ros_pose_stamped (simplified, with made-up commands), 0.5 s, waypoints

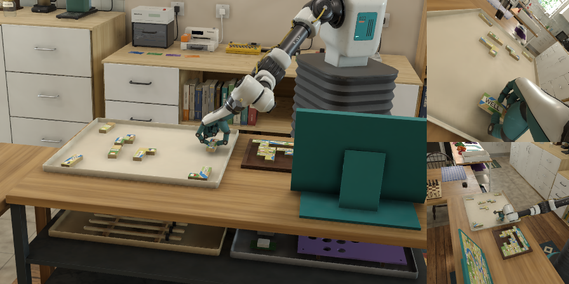R 369 -702 21, 0 0 -100, -49 -87 0, 12, tips 18 27 107, 18 65 108, 6 44 64, -9 40 57, -21 41 51. Base. Camera 2073 -1292 708, -88 31 -35, 32 95 3
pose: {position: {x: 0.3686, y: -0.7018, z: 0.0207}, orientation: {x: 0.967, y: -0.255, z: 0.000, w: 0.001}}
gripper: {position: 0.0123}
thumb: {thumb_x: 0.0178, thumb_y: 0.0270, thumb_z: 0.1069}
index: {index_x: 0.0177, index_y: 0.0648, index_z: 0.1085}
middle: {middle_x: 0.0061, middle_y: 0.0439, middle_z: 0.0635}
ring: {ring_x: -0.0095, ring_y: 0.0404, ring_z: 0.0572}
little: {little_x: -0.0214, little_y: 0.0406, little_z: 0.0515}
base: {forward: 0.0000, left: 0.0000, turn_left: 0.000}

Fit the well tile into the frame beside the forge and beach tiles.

pose: {position: {x: 0.3930, y: -0.6281, z: 0.0532}, orientation: {x: 0.999, y: -0.054, z: 0.000, w: 0.000}}
gripper: {position: 0.0000}
thumb: {thumb_x: 0.0180, thumb_y: 0.0364, thumb_z: 0.1032}
index: {index_x: 0.0195, index_y: 0.0538, index_z: 0.1035}
middle: {middle_x: 0.0061, middle_y: 0.0448, middle_z: 0.0624}
ring: {ring_x: -0.0101, ring_y: 0.0431, ring_z: 0.0556}
little: {little_x: -0.0211, little_y: 0.0407, little_z: 0.0511}
base: {forward: 0.0001, left: 0.0001, turn_left: 0.000}
